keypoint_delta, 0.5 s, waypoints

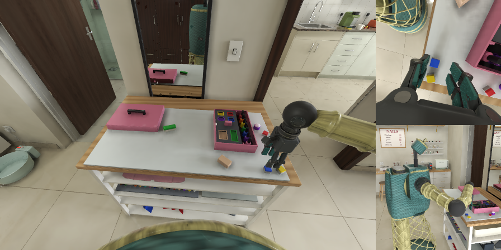R 345 522 362, 0 100 0, 9 0 100, 50. Base. Head -7 43. Camera 615, 0 68 74, 100 0 0

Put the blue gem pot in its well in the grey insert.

R505524491501500498501501498 B500500500
